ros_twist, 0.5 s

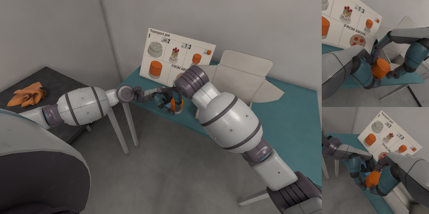R 578 200 131, -1 0 -100, 90 44 -1, 49, tips 21 23 153, 34 92 155, 9 92 154. L 579 210 89, -1 -87 -49, -100 -1 2, 32, tips 22 -21 153, 22 -92 154, 9 -56 78. Base. Head 29 50. Camera 121 37 674, 56 31 -77, 48 -88 0

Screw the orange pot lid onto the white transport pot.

right_twist: {linear: {x: -0.002, y: 0.000, z: -0.001}, angular: {x: -0.02, y: -0.01, z: -0.76}}
right_gripper: {position: 0.034}
right_thumb: {thumb_x: 0.000, thumb_y: 0.000, thumb_z: 0.000}
right_index: {index_x: 0.000, index_y: 0.000, index_z: 0.000}
right_middle: {middle_x: 0.000, middle_y: 0.000, middle_z: 0.000}
left_twist: {linear: {x: -0.006, y: -0.004, z: 0.002}, angular: {x: -0.01, y: -0.01, z: 0.50}}
left_gripper: {position: 0.017}
left_thumb: {thumb_x: 0.000, thumb_y: 0.000, thumb_z: 0.000}
left_index: {index_x: 0.000, index_y: 0.000, index_z: 0.000}
left_middle: {middle_x: 0.000, middle_y: 0.000, middle_z: 0.000}
cmd_vel: {linear: {x: 0.000, y: 0.000}, angular: {z: 0.000}}
head: {pan: 0.00, tilt: 0.00}
